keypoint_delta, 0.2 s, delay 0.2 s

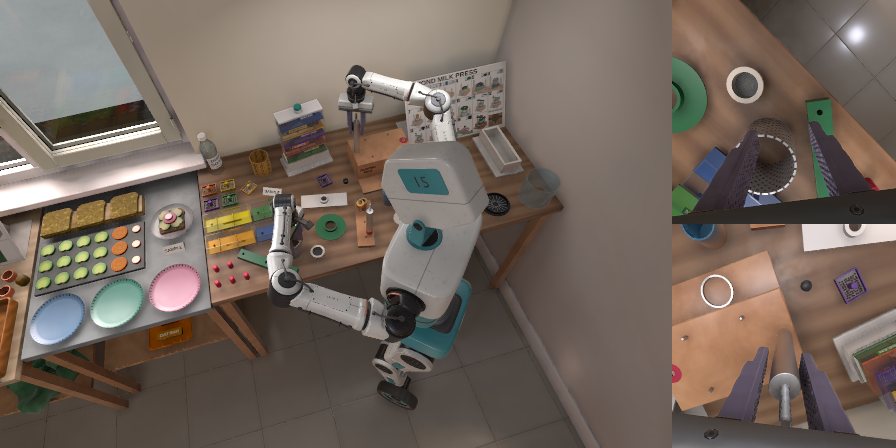R 20 1161 1200, 0 100 0, -98 0 21, 36. L -218 1263 730, 0 100 0, -37 0 -93, 57. Base. Camera 1391, -5 84 54, 100 5 0

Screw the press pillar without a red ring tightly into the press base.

R499500499492499547511500457 L500500500 B500500500
